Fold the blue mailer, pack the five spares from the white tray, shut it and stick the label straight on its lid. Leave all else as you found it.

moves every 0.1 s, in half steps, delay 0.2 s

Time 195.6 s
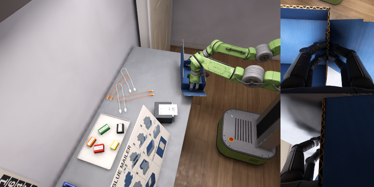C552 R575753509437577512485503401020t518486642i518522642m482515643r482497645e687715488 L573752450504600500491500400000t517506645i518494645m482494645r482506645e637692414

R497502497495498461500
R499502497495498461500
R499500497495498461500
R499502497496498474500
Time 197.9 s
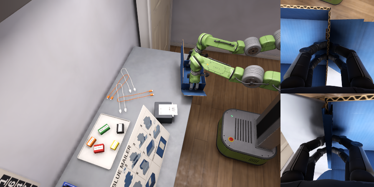C552 R576751509472594517487514402003t518498644i518518643m482516643r482498645e668703489 L573752450504600500491500400000t517506645i518494645m482494645r482506645e637692414

R500512494521500496500
R500514494521500496500
R500516494519500495500
R500516494519500495500
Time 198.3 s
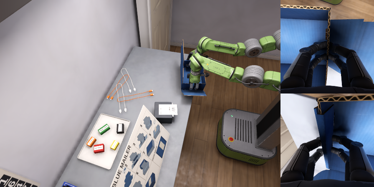C552 R576750509473591530487528405004t519498644i518518643m482515642r482497646e668704486 L573752450504600500491500400000t517506645i518494645m482494645r482506645e637692414

R500516496
R499516497506500496500i500485495m500470485r500538470
R501516498
hold
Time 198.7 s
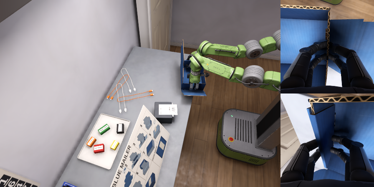C552 R575750509474589539487536408004t519497645i518518642m482515642r482495646e668704484 L573752450504600500491500400000t517506645i518494645m482494645r482506645e637692414

Rt500499501i500506504m500490498r500520489
R501512498t499500500i500501503m500501503r500507497
R498510499503500499500t500501500
R498504499500500500500i500497500m500501502
R496500498m500499500
